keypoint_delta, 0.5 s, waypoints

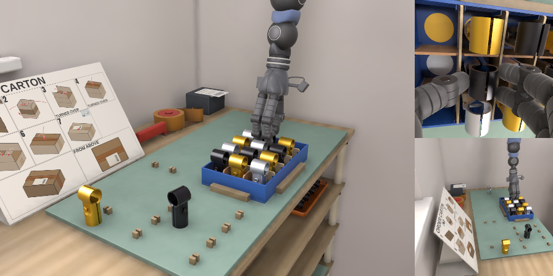R 158 377 938, -12 97 -20, -51 -23 -83, 30, tips 0 -28 176, 15 25 178, -15 24 178. Base. Camera 470, 0 38 93, 100 1 0

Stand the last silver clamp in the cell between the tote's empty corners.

R503481512503502506489499498t500496500i500505500m500505500
